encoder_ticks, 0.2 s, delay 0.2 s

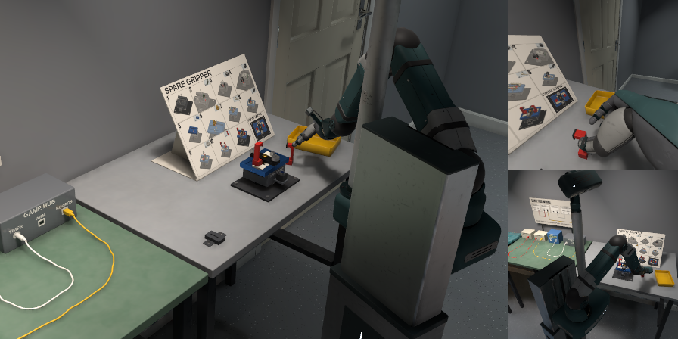R joints -78 49 102 -25 59, 160 665 87, -41 56 -72, 82 58 -2, 17, tips 16 25 125, 15 69 126, 6 43 74. Torso joints 697. Base. Camera -1063 -760 1017, 52 70 -49, 82 -57 6
1157,2611,3207,1760,2719,17,16,25,125,15,69,126,6,43,74,697,0,0,2048

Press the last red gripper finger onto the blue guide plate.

1155,2614,3200,1768,2714,16,15,25,125,15,70,126,6,43,74,697,0,0,2048
